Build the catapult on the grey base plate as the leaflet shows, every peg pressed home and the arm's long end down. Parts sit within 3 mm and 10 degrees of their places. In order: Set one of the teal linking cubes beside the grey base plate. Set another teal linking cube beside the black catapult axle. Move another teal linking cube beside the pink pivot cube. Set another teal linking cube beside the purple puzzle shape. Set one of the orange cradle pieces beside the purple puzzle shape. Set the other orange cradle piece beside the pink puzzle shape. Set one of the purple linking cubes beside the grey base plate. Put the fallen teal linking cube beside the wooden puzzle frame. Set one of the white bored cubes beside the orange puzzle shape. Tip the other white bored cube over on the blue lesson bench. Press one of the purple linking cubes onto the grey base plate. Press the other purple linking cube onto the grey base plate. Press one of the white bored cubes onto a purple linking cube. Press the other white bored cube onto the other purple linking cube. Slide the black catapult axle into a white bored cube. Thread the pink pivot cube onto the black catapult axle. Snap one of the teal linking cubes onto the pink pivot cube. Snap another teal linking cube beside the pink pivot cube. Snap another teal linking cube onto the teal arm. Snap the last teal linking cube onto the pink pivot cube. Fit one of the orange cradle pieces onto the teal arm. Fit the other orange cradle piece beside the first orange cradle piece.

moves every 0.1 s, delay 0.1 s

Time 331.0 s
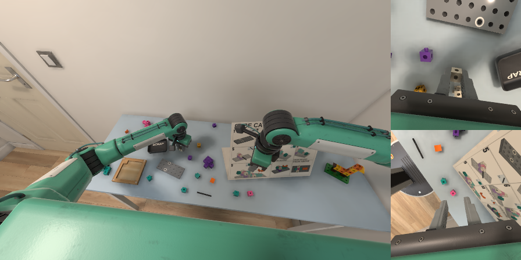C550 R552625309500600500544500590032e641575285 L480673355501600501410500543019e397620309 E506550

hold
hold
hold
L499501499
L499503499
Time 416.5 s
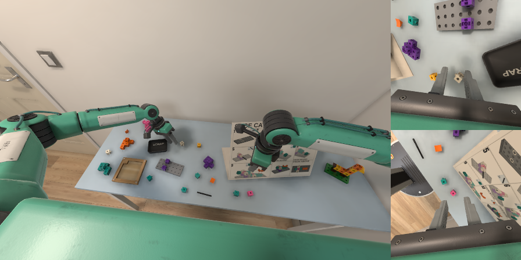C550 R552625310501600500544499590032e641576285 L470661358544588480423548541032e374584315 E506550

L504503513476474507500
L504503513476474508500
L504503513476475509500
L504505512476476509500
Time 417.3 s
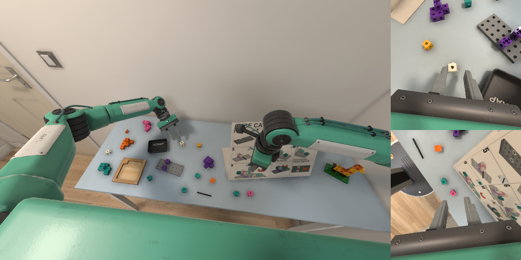C550 R552625309501600500544499590032e641576285 L474666370547575453416521450032e393588326 E506550

L502507507486488508500
L502506505489491506500
L501504502495495503500
L500500499499498501500
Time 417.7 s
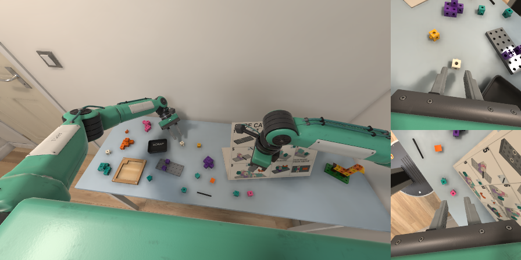C550 R552625309500600500544500590032e641576285 L474669373547570447425501434032e403591329 E506550

hold
hold
hold
L503505495499501500500
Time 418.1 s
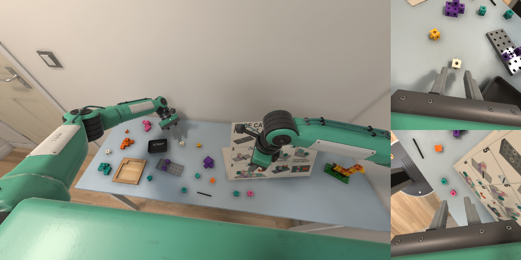C550 R552625309500600500544499590032e641576285 L474669373547571447425501434032e403591329 E506550

L507510491499502500500
L509513489499503501500
L508512490499502501500
L507511490499501500500
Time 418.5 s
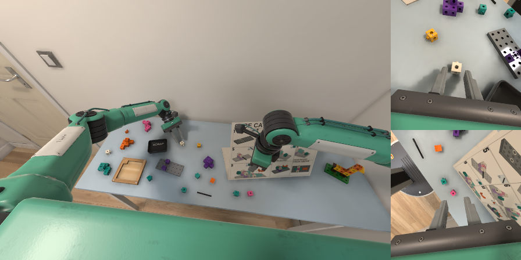C550 R552625309500600500544500590032e641576285 L477674369545570444423499436032e405594329 E506550

L505509492
L503504495
hold
hold
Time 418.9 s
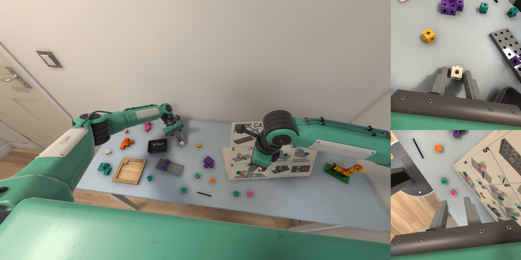C550 R552625309500600500544500590032e641576285 L479677367545569444423499436032e407596329 E506550

L499499499500500500468
hold
L500499499
hold
L500497499
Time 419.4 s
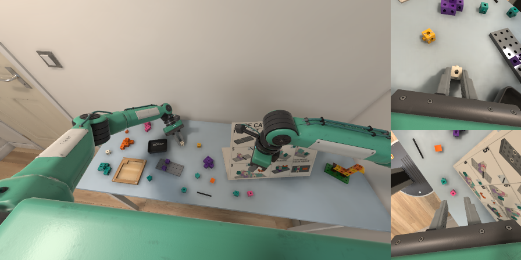C550 R552625309500600500544500590032e641576285 L479677367545569444423499436019e407596329 E506550

L500487499e498491503
L499476498502502499500
L497471494507508492500
L495472489513515485500
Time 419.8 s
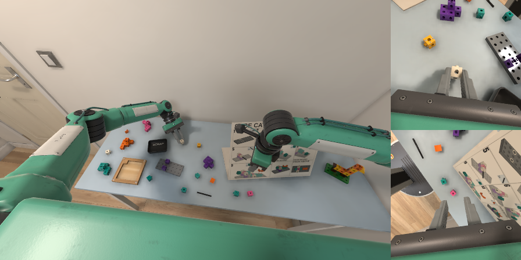C550 R552625309500600500544500590032e641575285 L479670366545570444421502439019e404593329 E506550

L493477486517519482500
L492482485519521481500
L492486485520522481500
L493488485521522481500e477498487
